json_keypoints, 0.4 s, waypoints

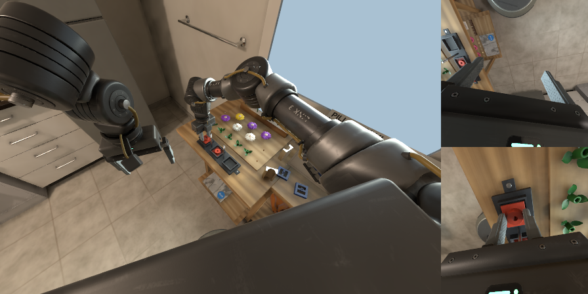R 630 -88 52, 0 0 -100, 42 -91 0, 32. L 372 110 291, 0 0 -100, 0 100 0, 110. Base. Head -17 54. Camera 121 -21 650, 57 -17 -81, -29 -96 0
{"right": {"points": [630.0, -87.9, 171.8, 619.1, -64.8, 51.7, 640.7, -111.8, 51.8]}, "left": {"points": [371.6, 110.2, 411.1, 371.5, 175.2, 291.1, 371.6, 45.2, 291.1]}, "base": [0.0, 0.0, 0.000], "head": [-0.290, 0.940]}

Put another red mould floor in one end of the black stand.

{"right": {"points": [629.1, -88.0, 164.4, 620.1, -69.5, 44.4, 637.9, -107.4, 44.5]}, "left": {"points": [371.5, 109.9, 411.2, 371.5, 174.9, 291.2, 371.5, 44.9, 291.2]}}
